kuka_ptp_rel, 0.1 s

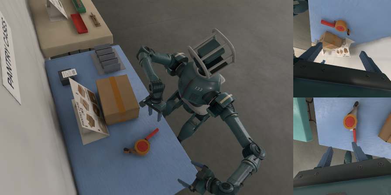R joints 120 12 -94 79 -60 83 -120, 459 50 387, 8 26 -96, 15 -96 -24, 56. L joints 105 70 -95 71 139 -89 107, 491 377 327, 12 -74 -66, 98 20 -3, 110. Torso joints 366. Base. Camera 861 358 1240, -42 -42 -81, -80 59 11

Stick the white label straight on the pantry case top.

R: PTP_REL {A1 -0.01, A2 0.13, A3 0.01, A4 0.11, A5 0.00, A6 -0.02, A7 -0.02}
L: PTP_REL {A1 0.05, A2 -0.01, A3 0.01, A4 0.11, A5 -0.04, A6 0.05, A7 0.12}
SET_base({forward 0.0, left -8.7, turn_left -0.29})
